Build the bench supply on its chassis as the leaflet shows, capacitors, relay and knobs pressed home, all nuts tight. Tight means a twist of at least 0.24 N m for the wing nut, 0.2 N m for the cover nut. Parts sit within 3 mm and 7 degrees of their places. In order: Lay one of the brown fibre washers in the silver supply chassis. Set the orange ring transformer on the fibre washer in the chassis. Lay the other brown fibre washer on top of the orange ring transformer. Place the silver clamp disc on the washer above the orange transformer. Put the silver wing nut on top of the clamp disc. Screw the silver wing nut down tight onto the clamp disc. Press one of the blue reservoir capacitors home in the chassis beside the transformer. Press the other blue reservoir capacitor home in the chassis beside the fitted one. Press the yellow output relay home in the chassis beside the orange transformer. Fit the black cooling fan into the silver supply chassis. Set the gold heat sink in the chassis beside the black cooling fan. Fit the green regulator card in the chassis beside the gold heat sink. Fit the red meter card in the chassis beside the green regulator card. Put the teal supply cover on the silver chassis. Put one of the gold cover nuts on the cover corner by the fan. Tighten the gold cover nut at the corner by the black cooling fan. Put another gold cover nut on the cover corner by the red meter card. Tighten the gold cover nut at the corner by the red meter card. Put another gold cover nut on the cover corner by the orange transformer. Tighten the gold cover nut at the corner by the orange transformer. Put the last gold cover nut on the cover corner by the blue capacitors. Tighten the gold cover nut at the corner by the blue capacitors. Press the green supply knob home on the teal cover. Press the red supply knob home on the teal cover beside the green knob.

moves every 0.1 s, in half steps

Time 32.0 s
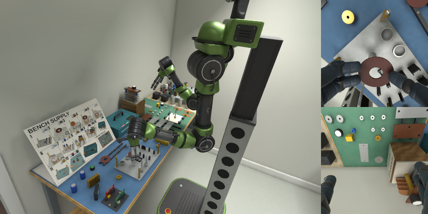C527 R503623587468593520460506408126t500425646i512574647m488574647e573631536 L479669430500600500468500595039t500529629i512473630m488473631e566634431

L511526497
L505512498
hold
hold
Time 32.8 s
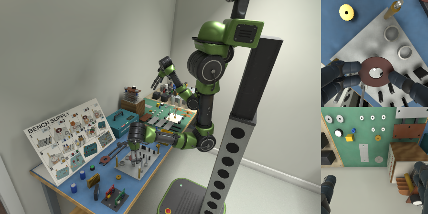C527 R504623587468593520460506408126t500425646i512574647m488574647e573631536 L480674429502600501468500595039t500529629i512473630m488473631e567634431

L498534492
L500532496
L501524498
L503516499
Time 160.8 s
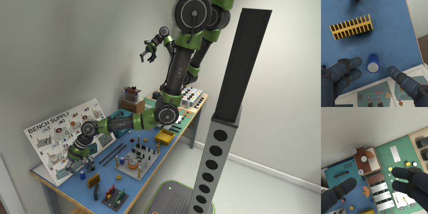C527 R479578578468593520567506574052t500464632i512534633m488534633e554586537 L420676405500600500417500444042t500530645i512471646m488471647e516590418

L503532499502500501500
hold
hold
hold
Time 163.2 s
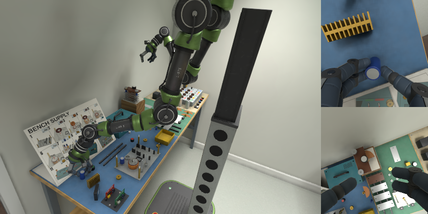C527 R479578578468593521567506574052t500464632i512534633m488534633e554586537 L420680405500600500417500444014t500516644i512485646m488485646e514590418

L500484500
L500466500
L502440501
L508422502
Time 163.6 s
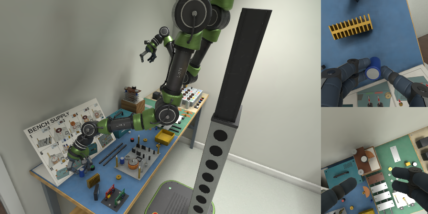C527 R479578578468593521567506574052t500464632i512534633m488534633e554586537 L420674405500600500417500444014t500516644i512485646m488485646e516590418

L529410518500504500500
L555410538500508500500
L578418558501512498500
L594430569501514498500
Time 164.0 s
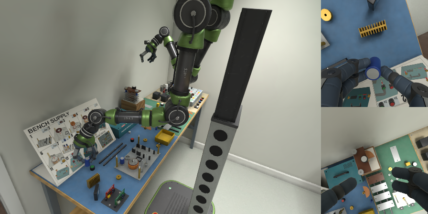C527 R479578578468593521567506574052t500464632i512534633m488534633e554586537 L428660411500600500415500448014t500516644i512485646m488485646e527591418

L604448577499516497500
L610466583501516498500
L611488584501516498500
L611506584502516497500t500478490m500521490
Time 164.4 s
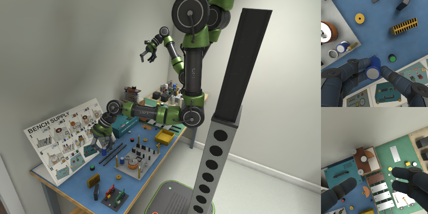C527 R479578578468593520567506574052t500464632i512534633m488534633e554586537 L445655424500600500410500455014t500516644i512485646m488485646e543589415

L609530580502516497500
L604548577502516497500
L594566569501514498500
L583572561503512499500
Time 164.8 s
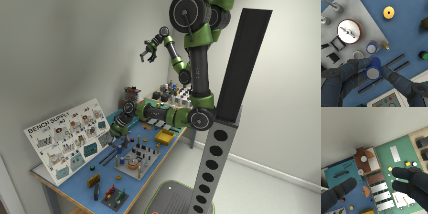C527 R479578578468593520567506574052t500464632i512534633m488534633e554586537 L461663436502600500407501463014t500517644i512485646m488485646e552586406

L566566546503510499500
L549550535503508499500
L529530521
hold
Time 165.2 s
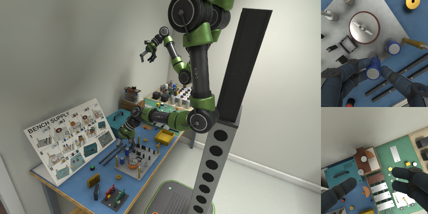C527 R479578578468593520567506574052t500464632i512534633m488534633e554586537 L469670441502600500406502467014t500517644i512485646m488485646e551586401

hold
L503500499
hold
hold
L501504498504500498500
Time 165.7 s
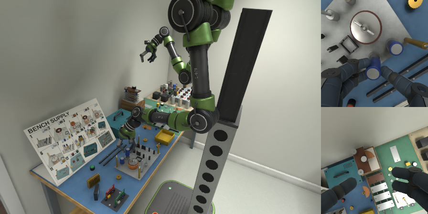C527 R479578578468593520567506574052t500464632i512534633m488534633e554586537 L469671442502600501406502467014t500517644i512485646m488485646e551586401

L499512497506500497500
L499518497507500495500
L500520496507500495500
L501516498
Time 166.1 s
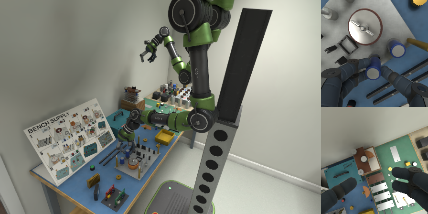C527 R479578578468593520567506574052t500464632i512534633m488534633e554586537 L469673442504600504406506467014t500517644i512485646m488485646e552586402

L501512498i500521490
L501510498
L503508499
L503506499
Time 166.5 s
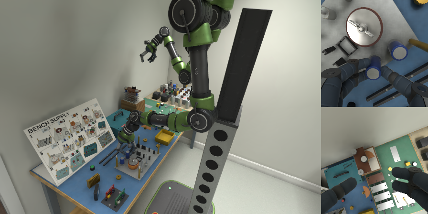C527 R479578578468593520567506574052t500464632i512534633m488534633e554586537 L469676442505600505406507467014t500517644i512485646m488485646e551586403

hold
hold
hold
hold
L501504498
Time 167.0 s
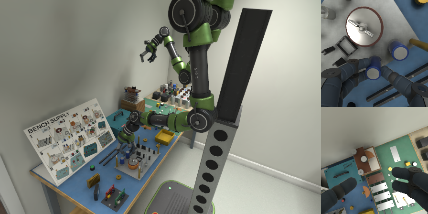C527 R479578578468593520567506574052t500464632i512534633m488534633e554586537 L469676442505600505406507467014t500517644i512485646m488485646e551586403

L501508498
L501512498
L501512498
L503514499
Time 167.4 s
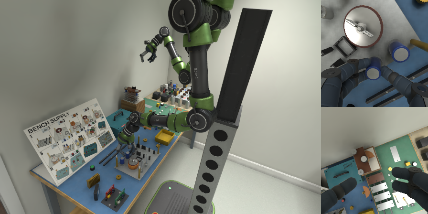C527 R479578578468593520567506574052t500464632i512534633m488534633e554586537 L469678442505600505406507467014t500517644i512485646m488485646e551586403

L503512499t500479491m500521490
L503516499
L504518498
L504522498
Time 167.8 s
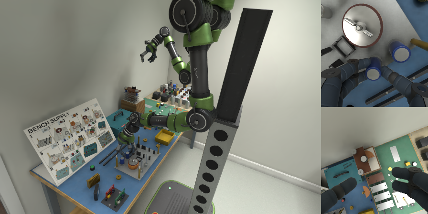C527 R479578578468593520567506574052t500464632i512534633m488534633e554586537 L469678442505600505406506468014t500517644i512485646m488486646e550586404

L502524497t500477489i500519492m500520492
hold
hold
L504522498
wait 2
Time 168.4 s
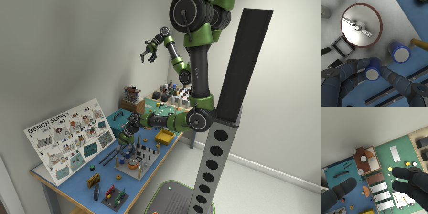C527 R479578578468593520567506574052t500464632i512534633m488534633e554586537 L469679442505600505406506468014t500515643i512484645m488485646e550587404

L504514498
L504508498
L504502498
L504498498
L504496498
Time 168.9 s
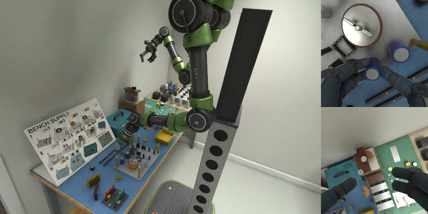C527 R479578578468593520567506574052t500464632i512534633m488534633e554586537 L469678442505600505406507468014t500516643i512484646m488485646e550587404

L504494498
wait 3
Lt500482492i500515494m500516493
Lt500494498i500505498m500505498
Lt500501500i500499500m500499500
Lt500502500i500498500m500498500
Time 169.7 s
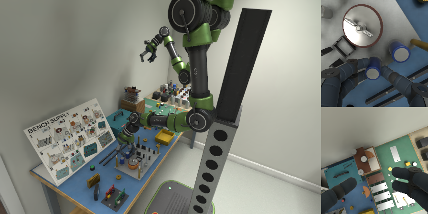C527 R479578578468593520567506574052t500464632i512534633m488534633e554586537 L469678442505600505406507467017t500517644i512483646m488484647e550586403

Lt500503500i500497500m500497500
Lt500503500i500496500m500496500
hold
Li500497500m500496500
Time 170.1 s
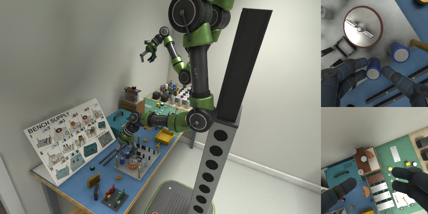C527 R479578578468593520567506574052t500464632i512534633m488534633e554586537 L469678441505600505406507467025t500521644i512479646m488479647e551586403

Lt500501501i500498500m500496500
Lt500502501i500498500
L502498501t500502501
L503490499m500500499
L503478499t500502500i500499500
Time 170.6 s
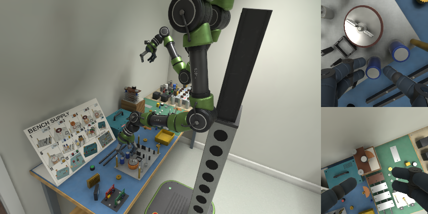C527 R479578578468593520567506574052t500464632i512534633m488534633e554586537 L469677442505600505406507467029t500523645i512477646m488477647e551586403

L501464498
L501452498t500501500
L500452500
L501458498
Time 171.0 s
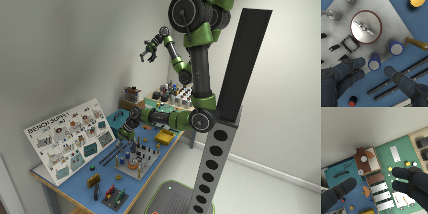C527 R479578578468593520567506574052t500464632i512534633m488534633e554586537 L469670442505600505406506467031t500524645i512477646m488477646e553586402

L503472499
hold
hold
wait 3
Rt500495505i500505504m500505504
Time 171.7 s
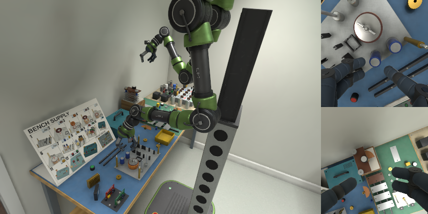C527 R479578578468593520567506574052t500464632i512534633m488534633e554586537 L469667442505600505406507467031t500525645i512477646m488477646e553585402

Rt500482512i500518511m500518511
Rt500469513i500526513m500526513
Rt500469508i500529509m500529509
Rt500481503
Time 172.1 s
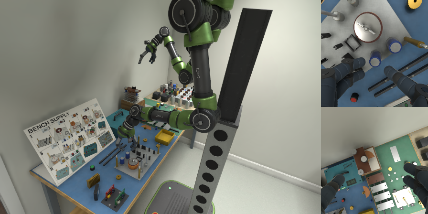C527 R479578578468593520567506574098t500441645i512556646m488556646e554586537 L469667442505600505406507467031t500525645i512477646m488477646e553585402

Rt500489500i500513500m500514500
hold
hold
R505508503502490497500t500504500i500496500m500495500 L492482502501500503500
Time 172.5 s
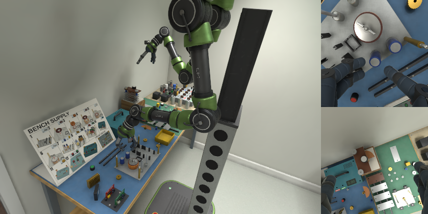C527 R479578578468593520567506574126t500425646i512574647m488574647e554586537 L469667442505600505406507467031t500525645i512477646m488477646e553585402

R509522508506480494500t500512500i500488500m500488500 L481462505500500504500
R513546514514468496500m500489500 L464432512501500510500
R515568518521460500500t500510499i500490499m500490499 L450408515502500513500
R516584521529456502500t500510499i500489499m500489499 L439388518503498515500
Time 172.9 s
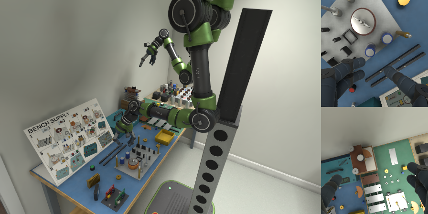C527 R480582580468592521558502582109t500436646i512562647m488563647e556587536 L465661443502600506406504467031t500525645i512477646m488477646e553585402

R516594521536452502500t500511500i500489500m500489500 L434378520503498515500
R517598523542450499500t500512500i500488500m500488500 L432372519503498515500
R518600524547446494500t500512500i500487500m500487500 L431372521505500516500
R521600528550442489500t500511500i500488500m500488500 L431372521504500518500
